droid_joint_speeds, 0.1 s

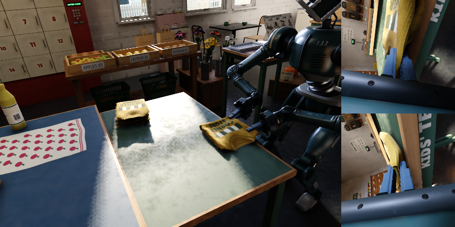R joints 43 35 -86 111 -32 -66 6, 511 -72 24, 96 17 -25, -25 1 -97, 10. L joints 45 34 -88 109 -31 -66 6, 513 65 21, 95 -17 -25, -25 0 -97, 9. Torso joints 287. Base. Camera 1198 727 618, -35 -81 -47, -90 43 -7

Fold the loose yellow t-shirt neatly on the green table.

[0.01, 0.03, 0.01, 0.00, 0.01, 0.04, 0.01, 0.96, 0.00, -0.03, 0.00, -0.01, 0.00, -0.02, -0.01, 0.96, 0.000, 0.000, 0.000, 0.00]
